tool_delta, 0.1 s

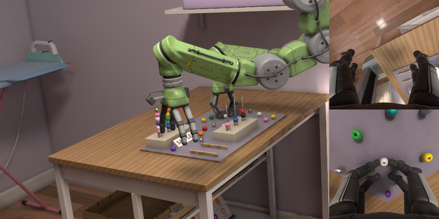R 180 651 2189, 0 100 0, -99 0 -16, 17, tips 19 -16 147, 18 17 147, -18 16 147, -18 -17 147. L -14 519 1580, 1 100 0, -43 0 90, 126, tips 18 74 147, 18 -74 147, -18 -74 147, -18 74 147. Base. Camera 676, -3 27 96, 99 11 0

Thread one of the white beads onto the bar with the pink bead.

R501500505500500500484t500506497i500491496m500493497r500507497 L500500500500500500500 B500500500
